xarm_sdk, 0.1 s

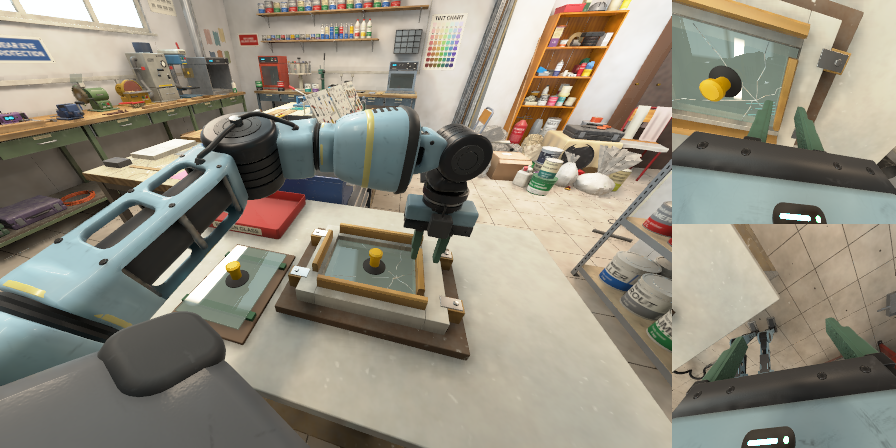R 428 -350 197, 0 0 -100, 0 -100 0, 110. L 572 93 110, 0 0 -100, 34 -94 1, 32. Base. Camera 192 50 428, 66 46 -59, 57 -82 0
right.set_servo_cartesian([428.4, -349.7, 196.8, -180.0, 0.0, -0.1])
right.set_gripper_position(850)
left.set_servo_cartesian([571.8, 92.5, 109.9, 179.7, -0.1, 20.0])
left.set_gripper_position(245)
base.move(0.0, 0.0, 0.0)

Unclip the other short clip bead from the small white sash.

right.set_servo_cartesian([428.5, -349.6, 196.8, -180.0, 0.0, -0.1])
left.set_servo_cartesian([572.6, 93.1, 86.9, 179.5, 0.0, 20.0])
base.move(0.1, 0.0, 0.0)
